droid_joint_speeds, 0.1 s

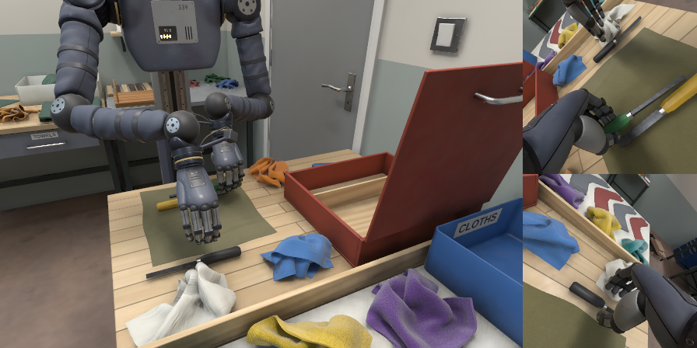R joints 40 16 -55 80 13 -70 52, 613 -69 882, -1 0 -100, 100 -1 -1, 40, tips 15 19 124, 21 74 125, 4 74 125, -12 75 122, -28 77 109. L joints 6 12 -45 112 -6 -87 41, 394 33 855, -15 1 -99, -98 9 16, 17, tips 15 -30 124, 22 -63 125, 4 -62 125, -12 -62 122, -28 -60 109. Torso joints 809. Base. Camera 1165 -195 1304, -81 37 -46, 41 91 1

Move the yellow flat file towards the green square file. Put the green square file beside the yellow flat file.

[-0.01, -0.08, -0.03, -0.28, -0.04, 0.21, 0.00, 0.59, 0.000, 0.000, 0.000, 0.000, 0.000, 0.000, 0.000, 0.000, 0.000, 0.000, 0.000, 0.000, 0.000, 0.000, 0.000, 0.16, 0.12, -0.23, -0.22, 0.15, 0.16, 0.24, 0.98, 0.000, 0.000, 0.000, 0.000, 0.000, 0.000, 0.000, 0.000, 0.000, 0.000, 0.000, 0.000, 0.000, 0.000, 0.000, 0.003, 0.000, 0.000, 0.00]
